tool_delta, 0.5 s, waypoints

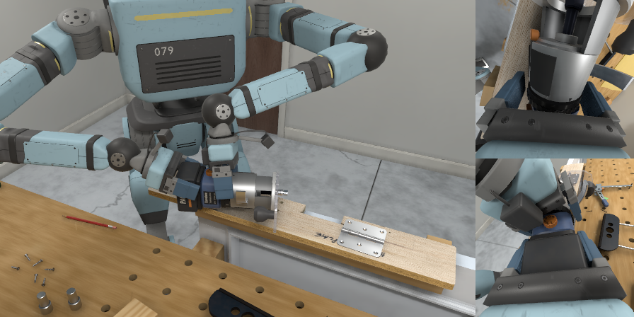R -97 533 746, 93 34 -11, -11 0 -99, 72. L -25 546 741, 10 93 -35, -11 -34 -93, 94. Camera 1574, 0 54 84, 100 0 0

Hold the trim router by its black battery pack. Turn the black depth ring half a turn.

R500501500499500500486 L500500500495500499478
